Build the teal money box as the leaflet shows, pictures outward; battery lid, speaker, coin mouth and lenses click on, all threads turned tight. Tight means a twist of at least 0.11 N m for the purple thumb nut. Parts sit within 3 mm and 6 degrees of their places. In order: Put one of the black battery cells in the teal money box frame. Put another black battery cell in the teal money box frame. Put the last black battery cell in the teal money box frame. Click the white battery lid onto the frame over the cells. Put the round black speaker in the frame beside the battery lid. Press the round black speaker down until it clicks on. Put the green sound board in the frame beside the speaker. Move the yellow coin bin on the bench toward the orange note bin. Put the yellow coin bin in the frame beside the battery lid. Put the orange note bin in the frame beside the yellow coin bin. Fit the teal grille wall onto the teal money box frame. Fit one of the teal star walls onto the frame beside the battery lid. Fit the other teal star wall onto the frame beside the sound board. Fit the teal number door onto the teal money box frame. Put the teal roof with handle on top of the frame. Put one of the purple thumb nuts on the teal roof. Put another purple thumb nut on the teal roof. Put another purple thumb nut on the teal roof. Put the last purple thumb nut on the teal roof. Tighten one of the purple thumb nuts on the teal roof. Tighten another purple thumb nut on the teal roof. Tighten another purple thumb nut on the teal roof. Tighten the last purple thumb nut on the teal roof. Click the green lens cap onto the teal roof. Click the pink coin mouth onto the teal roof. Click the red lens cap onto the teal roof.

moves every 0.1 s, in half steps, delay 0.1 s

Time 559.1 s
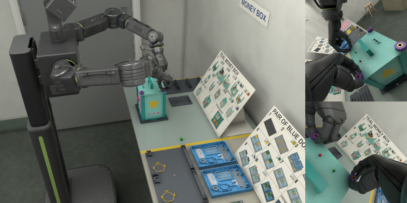C536 R510726598500600500597500525013t512526604i520552605m505550605r492534549l482534544e476655522 L502726632500600501486499599013t513474604i520448605m506448605r492467549l482466544e440672694

R498496501499528498500 L496496498499526498500t500485495r499499499l500499499
hold
hold
hold
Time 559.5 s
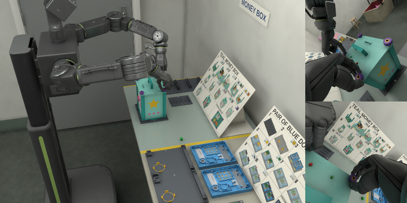C536 R510726598501600500600499509013t511525604i520552605m505550605r492535548l482535544e477654525 L502726632501600500502500600013t513474605i520449605m506448605r492466548l482465543e441673692

Lm499507497r500499499
Rt505515495i499493498m500496498r500501499l500500499
R498498501t503509498i499496499m500498499 L497498500500498500500t500491497i499504498m500504498r500499500
R498498504501496502500t500502500i500499500m500499500r500499500l500500501 L497498500500496500500t500498500i500501500m501501500r500501500
R498494504501488502500t500499500i500501500m500501500r500499501l500500501 L498494501500488500500t500501500i500499500m501499500
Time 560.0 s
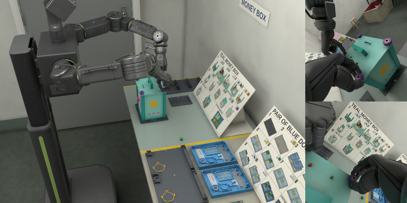C536 R510726598501600500600499509014t511525604i520552605m505550605r492535547l482535543e477654525 L502726632501600500501500600014t513475605i520448605m505448605r492465547l482465543e441673692

R498482504500474500500t500499500i500502500m500501500 L497482500500476500500t500501500i500498500m500498500r500501500
R497476502500452500500t501498500i500502500m500502500 L496476501500452500500t500501500i500498500m500498500e479468522
R496480501498418501500t501498500i500503500m500502500e484496445 L496480501500416500500t500502500i500497500m500497500e466448531
R496490498498390501500t501495500i500505500m500507500r500500502l500500501e481502438 L497490500502390499500t500505500i500494500m500494500r500500503l500500501e463426528
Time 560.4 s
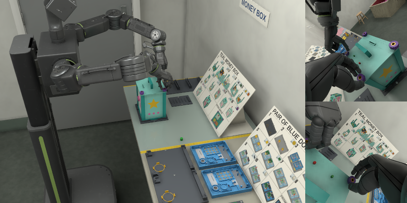C536 R510724598500600500594500533018t511522605i520554605m505552605r492534548l482535544e475653520 L502723632500600501476499597018t513477605i520446605m506446606r492466547l482465543e438668696

R498496497500380500500t501497500m500507500r500498502e484504445 L496496498499380498500r500501503l501502502e471412511
R500498497503382500500r500500505l501498503 L495498496496384498500r500500506l500502504
R503504498504402499500i500502500r500500504l500499502 L495504496494404499500l500501503e495446489
R503512500506424498500t501504500i500499500m500498500r500501505l501498505 L499514498496424498500t500496500i500502500m500502500r500499505l500500505
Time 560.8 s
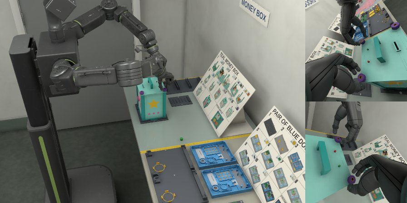C536 R509724598499600498554502584027t512519605i520559605m505559605r492534552l482533546e473655513 L502723632500600502422499563028t513481605i520441605m506440605r492467553l482467547e434654697

R501516502503450498500t500507500i500495500m500495500 L500516500497450500500t500493500i500505500m500506500
R498512501502472499500i500495500 L500512500499470498500i500505500r500500502
R497506500500490500500t500505500i500495500m500495500 L498504501499490498500t500494500i500506500m500506500
R496502501500506500500t500499500i500495500m500495500 L497500500499506498500t500499500i500506500m500506500
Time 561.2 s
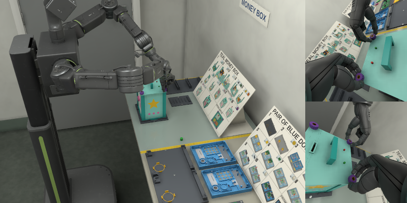C536 R510726598500600500534500594017t512524605i520554605m505554605r492534556l482532550e474659511 L502726632500600501410500544017t512475605i520446605m506446606r492466556l482467550e435654696

R498500501500532500500i500495500m500495500 L497500500500532500500i500506500m500506500
R498502501500558500500t501504499i500499500m500499500 L497500500500558500500t501493498i499503499m499503498
R497500500500576500500t502514496i499497498m500497498r500500499l500501499 L498500501500576500500t501485496i498505498m499505497r500500498l500500498
R496498501502584499500t502521494i499494498m499495497r500500497l500500498 L497500500500584500500t502478492i498508496m499508495
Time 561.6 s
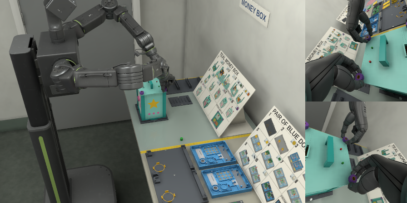C536 R510726598500600499557501582015t512525605i520552605m505552605r492534555l482532550e473655513 L502726632500600501425499566014t513474605i520447606m505448605r492466555l482467550e434657697

R497498502502588499500t503521493i498492497m499492496e508488533 L497498500499586498500i498509496r500500497l501500498
R500496503502588499500i499491497l501500498 L499498498499588498500i498511496m500510496l501500498
R500496503502588499500i498490497m500491496r500500498l501500498 L499498498499588498500t501480493r500500498
R501496502500588497500i499491497r500500498 L499498498499588498500r500500498l500500498
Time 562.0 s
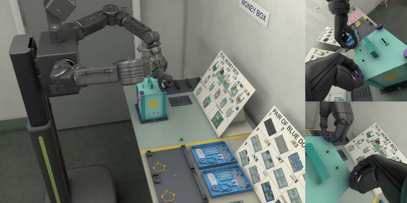C536 R509726598499600500590501544012t511526604i520552605m505552605r492534553l483533547e475654518 L502726632500600501465499594012t514473605i520447605m505448605r492466553l483467547e437668697

R498496501500574497500r500500498l500500498e513496557 L499498498498574501500t500480493m500509496r500500498l500500498
R498496501499554498500 L499498498500554500500
R498496501500532500500t505520493r499500498l500500498 L496498498500532500500t500480492i499510497r500500498l500500498
L496498498
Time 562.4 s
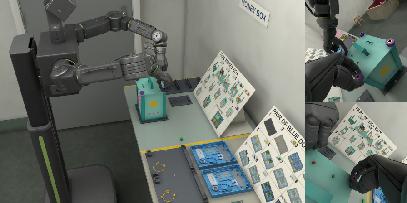C536 R510726598500600500599500511012t511526604i520551605m505551605r492534550l483533545e476653526 L502726632500600500499500600012t513473605i520448605m505449605r492466550l482467545e441673692

hold
Rr500501498l500501499 Lr500499498l500499499
hold
hold
R498498501500498500500t503512496i499495498m500495498 L497498500500498500500t500487496i499505498m500505498e502496499
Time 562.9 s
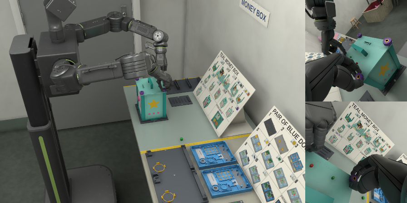C536 R510726598500600500600500508012t511526604i520551605m505551605r492535548l482534544e476653526 L502726632500600500502500600012t512473605i520448605m505449605r492466548l482466544e441673692

R498496501500492500500t501502500i500499500m500499500r500500501e501498504 L499496498500492500500t500498500i500501500m500501500r500500501e498492501
R498486501500478500500t500499500i500501500m500501500r500499501e496498483 L497488500500480500500t500501500i500499500m500499500l500501500e491484509
R498476501500460500500t500499500i500502500m500502500e489496466 L497478500499460498500t500501500i500499500m500499500e482474520
R497478500500426500500t500499500i500503500m500502500l500499500e484500445 L496478501502426499500t500501500i500498500m500498500
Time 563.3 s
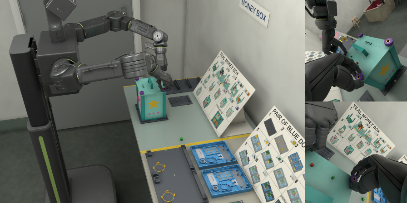C536 R510725598500600500599500515016t510523605i520552605m505553605r492534549l482534544e476652524 L502725632500600501495499600016t512476605i521447605m505447606r492466549l482466544e440671694

R498486497498396501500t500499500i500503500m500503500e481502435 L497484500502396499500t500502500i500497500m500497500
R497494495498382501500t501495500i500506500m500506500r500500501l500500501e483506441 L496492498499382498500t500506500i500494500m500494500r500500502l500500502
R499496496500380500500r500500503l500500503 L495496496496382498500e479410498
R502502499504396499500i500504500l501499503 L495502496494398499500i499496500m500496500l501501503e492438489
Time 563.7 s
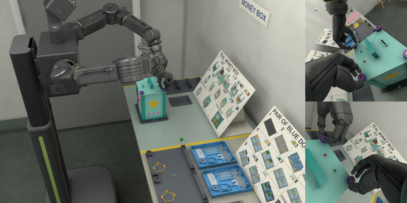C536 R509724598499600498575502566023t511521605i520556605m505557605r492534549l482533544e473652514 L502723632500600503442498581023t512479605i521443605m505443606r492466550l482467545e435657697

R501510502506416498500t501499499r500499503l500500504 L496512498494418499500r500500502l501500504
R501516502506442498500t501508499i500496500m500495500r500500504l500500504 L500516500496442498500t500492500i499505500m500506500r500501505l500500504
R498514501502464499500t501507500m500495500 L500514500499464498500t500492500m500506500l500500503
R498508501502484499500t501505500
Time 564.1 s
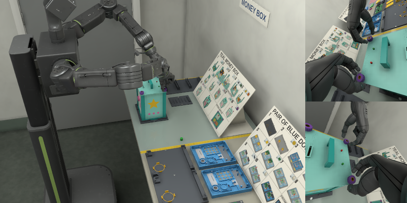C536 R510725598500600500538500592022t512522604i520557605m505557605r492533554l482533549e473658512 L502725632500600500412500548022t512478605i520443605m505443606r492466554l482467549e435653695

R497502500500502500500t500498500i499496500m500495500 L497502500500500500500t500496500i500506500m500506500
R497500500500524500500t500498500i500496500m500495500 L497500500500524500500t501499500i500505500m500506500
R498500501500550500500i500496500m500495500 L498500501500550500500i500504500m500501500
R497500500500570500500i500496500m501500500 L498500501500572500500t501490497i500503499m500503498r499499499
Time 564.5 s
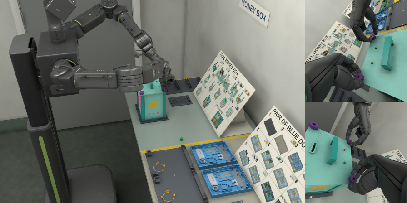C536 R510726598500600500541500591017t512522604i520552605m505552605r492534555l482533550e473656512 L502726632500600501414500550015t512475605i520447606m505448607r492467556l482467550e435654696

R496500501500582500500t501505499i499499500m500498499 L497500500500582500500t501482494i499506497m500506496r500500498l500500498
R497498500502588499500t501512497i499497498m500495497r500501498l501500498e507486531 L499500498499586498500t501477491i498509496m500509495r500500497l501500498
R500498500502590499500t502518494i498493497m499491496r500500497 L499498498499588498500t501480492i498510496
R500498500502590499500t502518494i499492497m499490495 L499498498499590498500t501481493m500510496r500500498l501500498
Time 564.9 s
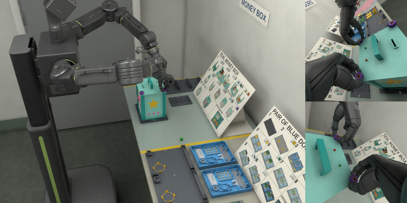C536 R509726598499600499577501564014t513524604i520551605m506552605r492534554l482533549e474653517 L502726632500600501445499583012t513472604i520447605m505448605r492467553l482467548e436664698

R500498500502588499500m499490496r500500498l501500498e515498556 L499498498499590498500i499511497r500500498
R500496500500578497500r500500498 L498498497497578500500r500500498l500500498
R498496501500560497500r500500498l500500498 L496498498500560500500
R497496500500538500500t501518494i498495498r500500498l500500498 L496498498500538500500r500500498l500500498
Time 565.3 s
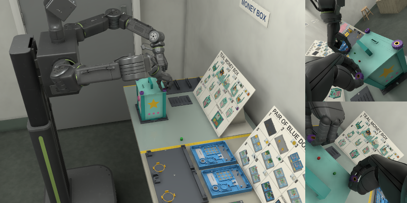C536 R510726598500600500598500521013t513525604i520549604m505551605r492534552l483533547e476652525 L502726632500600500489500599012t513473605i521447605m505448605r492467551l483467546e440672693

hold
Rr500500498l500500498
Lr500499498l500499499
hold
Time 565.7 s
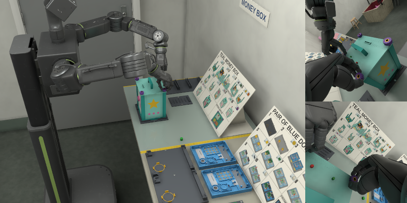C536 R510726599500600500600500509013t513525604i519550604m505551605r492534550l482533545e476652527 L502726632500600500502500600012t513473605i521448605m505448605r492467550l482467545e441673692

R499498498t500517494r500501499l500501499
Rt500513496i500495499m500493497 Lt501485495i498507498m500507497
R499498498500498500500t500505499i500498500m500497499r499500500l501500500 L496498498500498500500t500495499i499502499m500502499
R498496497500492500500t500499500i500501500m500501500r500499501l500499501 L496496498500492500500t500501500i500499500m500499500r500500501
R498486497500480500500t500499500i499502500m500501500 L496486498500480500500t500501500m500499500e490482510
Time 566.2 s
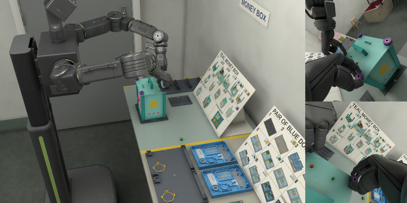C536 R510726598500600500599500510015t513524604i520550605m505552605r492534549l482533544e476652526 L502726632500600500500500600014t512474605i520447605m505447605r492466548l482466544e441673692

R498478497500462500500t500499500i500502500m500502500 L494478499500462500500t500501500i500498500m500498500
R496478498500428500500t500498500i500502500m500503500e485492447 L494478499502428499500t501501500i500497500m500498500
R496486498500396500500t500496500i500505500m500507500r500500501e483498437 L496486498502396499500t501505500i500494500m500495500r500500501l500500501
R496494498500382500500i500506500r500500502l500500502e484502445 L497494500499382498500t500506500m500495500r500501502l500500502
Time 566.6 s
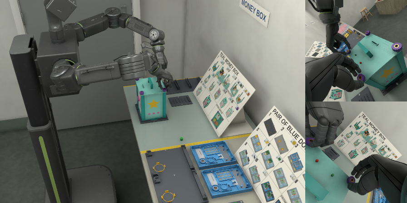C536 R509723598499600499590501544020t513521604i519553605m505555605r492533549l482533545e474651519 L502723632500600502465498594020t513476605i521444606m505444606r492466549l482466544e437665697

R499498496502382499500t500498500r500501504l500500503 L496496498496384498500r500502503l500501502e479408495
R502502499503396498500i501503500 L496500498494398499500i499499500r499500504e490436490
R503510500506418498500 L498510497496418498500l500502503
R501516502504442499500t500506500i500496500m501495500r499500503l501500503 L499516498496440498500t500492500i499506500m500506500r499499504l500500504
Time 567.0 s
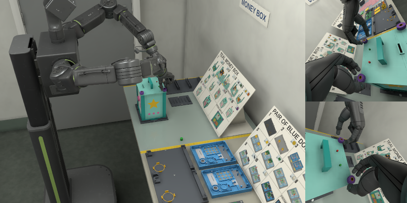C536 R509724598500600499548501588027t513519604i520559605m505560605r492534553l482533548e473654513 L502724632500600501418499557028t512481605i520440606m505441606r492467553l482468547e434653696

R498516501502464499500t500505500i500496500 L500514500499462498500t500493500i500506500
R497510500502482499500t500505500m500495500 L499508498499482498500t500493500i500506500
R496502501502500499500t500502500i500496500m500494500 L497502500500500500500t500493500i500506500m500506500
R497500500500520500500t500499500m500494500 L497500500500522500500t500499500i500506500m500506500
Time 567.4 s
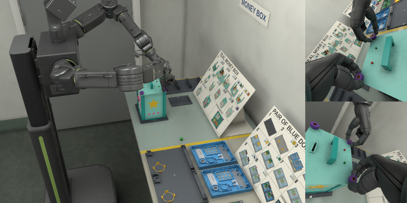C536 R510726598500600500535500594018t513523605i520554605m505554606r491534556l482532550e473658512 L502726632501600500410500544016t512475605i520446606m505446606r491466556l482467550e435653695

R497500500500548500500i500496501m500494500e498472514 L498500501501548502500t501496499i500502499m500502499
R496500501498568501500t500501500i500499500m500498499e500480514 L498502501500568500500t502488496i499505498m500505497r500500498l500500499
R496500501500582500500t501508498i499498499m499496498r500500499l500500499 L497500500500580500500t502480493i498508497m499508496l501500498
R497498500502586499500t501516496i499495498m499493496r500500497l500500498 L497498500499586498500t501479492i498511497m499510496r500500497
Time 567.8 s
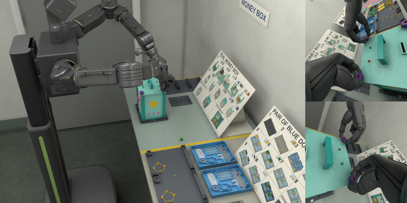C536 R509726598499600499563501578016t513523604i520552605m505552606r491534556l482532550e473655514 L502726632500600501429499571013t513473605i520447606m505447605r491466555l482467549e435657697

R500498500500588497500t502520493i499492497m499489495 L497498500499588498500i498511496l501500498
R501496502500588497500t502518494l501500498e515498546 L499500498497590500500m500509496r500500498l501500498
R501496502500590497500t502518494i499492497m500489495r500500498l501501498 L499500498497590500500r500500498
R498496501500580497500r500500498 L499498498497580500500r500500498l500500498
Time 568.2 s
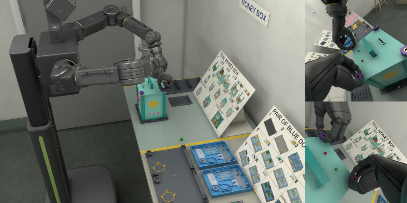C536 R510726598500600500593500537013t513525604i520550605m505551605r491534553l483533548e475655519 L502726632500600501472499596012t513473605i520448605m505448605r491467552l483467547e438669696

R498496501499562498500r500500498l500500498e510492549 L496498498499562498500
R497496500500540500500r500500498l500500498e504486541 L496498498500540500500r500500498l500500498
hold
Rt502519493i499494498r500500498l500501498 Lt500480492r500499498l500499498
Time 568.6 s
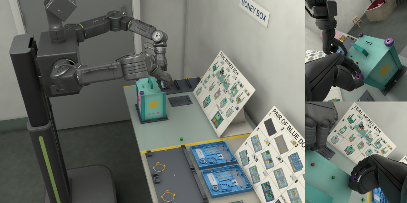C536 R510726598500600500600500510013t512525604i520550604m505551605r491534550l482533545e476653526 L502726632500600500500500600012t513473605i520448605m505448605r492467550l482467545e441673692

Rt502516494i499495498m499491496r500501498
Rt502513496i499497499m499492497 L496498498502502499500
Rr500501498l500501499 Lr500499498l500499499
Ri499496499m500492497
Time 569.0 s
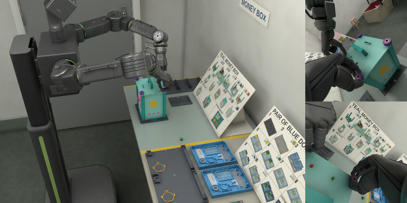C536 R510726598500600500600500509013t512525604i520551605m504551606r492535548l482534544e476653526 L502726632500600501502499600012t512473604i520448605m505448605r492466549l482466543e441673692

Rr500501499l500501499 L499498498500500500500
hold
hold
R497496500
L496498498
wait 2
R496496501500498500500t501511497i499496499m500493497 L497498500500498500500t500484495i499508498m500507497r500499500
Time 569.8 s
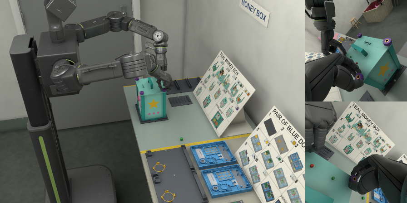C536 R510726598500600500600500509013t512525604i520551605m505551606r492536547l482535543e476653526 L502726632500600500502500600012t512473604i520448605m505448605r492465547l482465543e441673692

R496494501500494500500t500504499i500499500m500497499 L497496500500492500500t500494498i500503499m500503499
R497484500500480500500t500499500i500501500m500501500 L497486500500478500500t500501500i500499500m500499500r500501500e491482509
R497476500500462500500t500499500i500501500m500501500 L496478498500460500500t500501500i500499500r500501500
R496476498500426500500t500498500i500502500m500502500e485494447 L497478500502428499500t500501500i499498500m500498500
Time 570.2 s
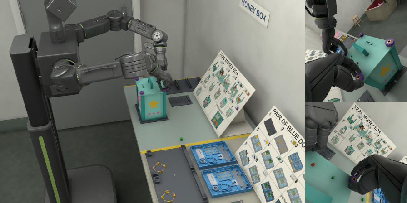C536 R510725599500600500598500519016t512523604i520552605m505553606r492536547l482535543e476652524 L502725632500600501491499600016t512475605i520447605m505447605r492465548l482465543e440670694

R495486496500396500500t500498500i500503500m500502500e483498437 L496486498502396499500t500502500i500498500m500498500
R497496495500382500500t500495500i500506500m500508499r500499503l500500502e483502441 L496494498499382498500t500506500i500494500m500494500r500500503l500500502
R499498496502380499500t500496500i500506500m500506499l500499503 L496496498496382498500m500494500l500501503e477418502
R502504499503396498500r500498504l501497504 L496500498494398499500l500502505e490444492
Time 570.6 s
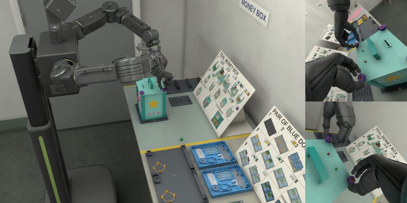C536 R509723598499600498569502572025t512520604i520557605m505558605r492535549l481535544e473652515 L502723632500600503435498576024t512479605i520442605m505442605r492466550l482466544e435657697

R503512500506418498500r500499505l501498504 L498510497496418498500r500501505
R501518502504442499500t500506500i500496500m500495500r500499505l501499504 L499516498496442498500t501493500i500505500m500505500r500501505l501501504
R500514500502464499500t500505500r500500504l500500503 L500514500498464497500l501500503
R497508500502484499500t500505500 L500508500499484498500i500505500
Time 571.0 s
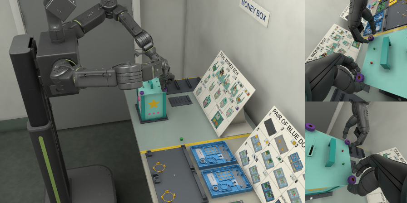C536 R510725598500600500536500593021t512523604i520556605m505556605r492533555l482533549e473657512 L502725632500600500411500546020t513476605i520444606m505444605r492467555l482467549e435654695

R496502501500502500500t500504500i500495500m500495500 L497502500500500500500t500495500i500506500m500505500
R497500500500524500500t500499500m500495500 L497500500500524500500t500500499i500505500m500505500
R497500500500550500500i500495500m500495500e499472516 L497500500501550502500m500505500
R497502500500570500500m500500499e500482514 L498500501500570500500t501493498i500503499m500502499
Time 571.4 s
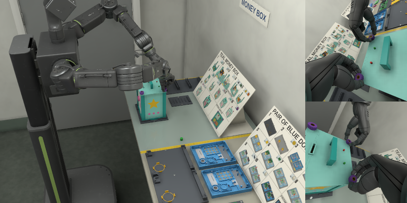C536 R509726598500600500545500589016t512523604i520552605m505552606r492534556l482533550e473656512 L502726632500600501416500554015t513476605i520448606m505448606r492467555l482467550e435654696

R496500501500582500500t501508498i499497499m500497498r500500499 L498500501500582500500t501485496i499506497m500504497r500499498l500500498
R497498500502588499500t502516496i499494498m500493497r500500498l501500498 L497498500499586498500t501479493i498510496m500507496r500500497
R500496500500590497500t502521494i498492497m500490496r500500497 L497498500499588498500t500480493i498511496m500508496l501500498
R500496500500588497500t502518494m500489496 L499498498497590500500i498512496r500500498l501500498
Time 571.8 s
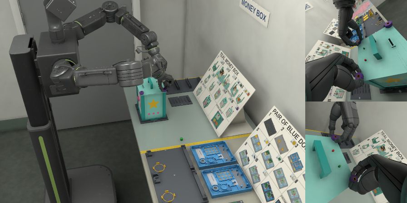C536 R509726598500600500581501558013t513526604i520550605m505553605r492534554l482533548e474655516 L502726632500600501450499586013t514473604i520447606m505448605r492466553l482467548e436664698

R500498500502588499500t502518494i498491497m499489495r500500498l501500498e517500556 L498498497497590500500r500500498e533554470
R500498500502578499500t501518494r500500498e514490561 L498498497497580500500r500500498l500500498
R499498498502560499500i499492497r500500498l500500498 L496498498499560498500t498482493r500500498l500500498
R499496498499538498500t501519493m500490496r500500498l500500498 L495498496500538500500
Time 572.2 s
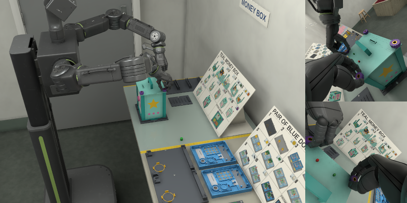C536 R510726599500600500599500517012t513525604i519549605m504551605r492533552l483533546e476654524 L503726632500600500493500600012t515472604i520446606m504449605r492467551l482467546e440671693

L493498497502520499500r500500498l500500498
Ri499494498m500491496r500500498l500500498
hold
Lt497482493r500499499l500499499
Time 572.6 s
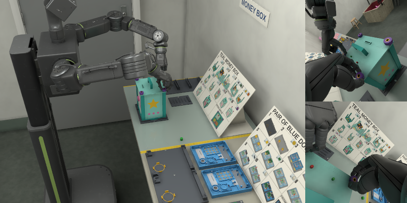C536 R509726598501600500600500508012t513525604i520549605m505551605r492533549l482533544e477653526 L502726632501600500502500600012t515473604i520447606m504449604r492467549l482467544e441672692

Rt500520493r500501498l500501499
Rt500515495i499496498m500493497r500501499 Lt497486495i498509497m500504498
Rt500505499i500498499m500498499r499500500 L496498498502498499500t499495499i499503499m500502499r500501500
R498498497t500499500i500501500m500501500r500499501l500499501 L496496498502492499500t500501500i500499500m500499500l500501500
Rt500499500i500501500m500501500e500496503 L496488498500480500500t500501500m500498500
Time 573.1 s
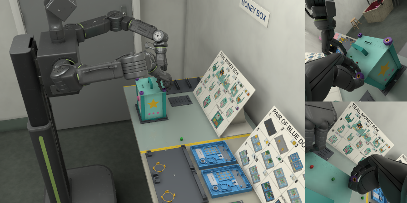C536 R510726598501600500600499508014t513524605i520550605m505552605r492533549l482533544e477653526 L502726632501600500500500600014t515474605i520446606m504449605r492467548l482466544e441672692

Rt500499500i500502500m500502500 L494478499500462500500t500501500i500498500m500498500
Rt500498500i500502500m500502500 L494478499500434500500t500501500i500497500m500498500
Rt500504499i499500500m500498499r500501506l500500506 L496486498502410499500t500505500i500494500m500495500r500500501l500500501e466444528
Rt500510498i499497500m500495499r500501505l500501504 L496494498500394500500t499506500i500496500m501494500r500500503l500500503e470422516
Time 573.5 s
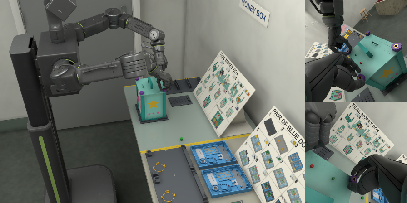C536 R509726598500600500600500509018t513522605i520552605m505554605r492533550l482532545e476653526 L502723632500600501469499595019t515476605i520443606m504446605r492467549l482467544e437667697

Rt501514497i499494499m500493498r499502501l500501501 L498498497499392498500
Rt501514496i499493498m500493497r500500498l501501498 L496506498496408498500t499502500r499499504l501500504
Rm500492497r500500498 L499514498496430498500t499495500i500504500m501502501r499499505l501500504e500452483
Rr500500498l501501498 L498514501497456500500t499494500i500506500m500504501e505484489
